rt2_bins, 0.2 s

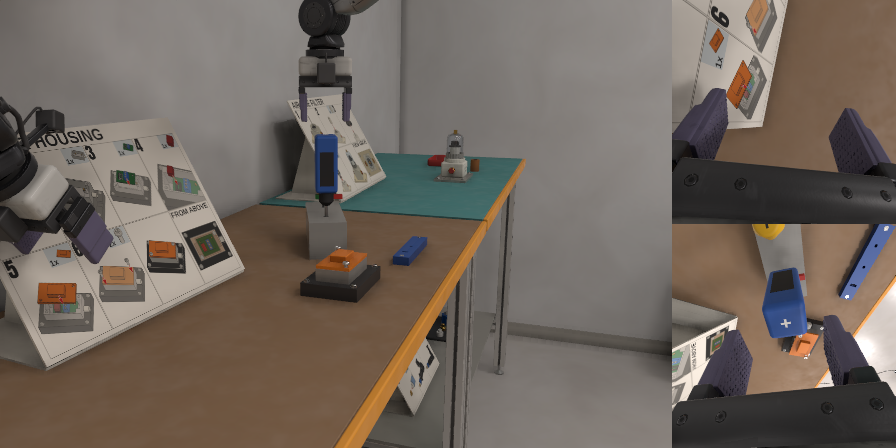R 519 -278 263, 0 1 -100, -14 -99 -1, 66. L 105 116 157, 51 -35 -79, -57 -82 0, 94. Base. Camera -659 -42 347, 95 -21 -24, -21 -98 -1

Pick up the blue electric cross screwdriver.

0 127 128 127 128 128 128 75 128 128 128 128 128 128 0 128 128 128
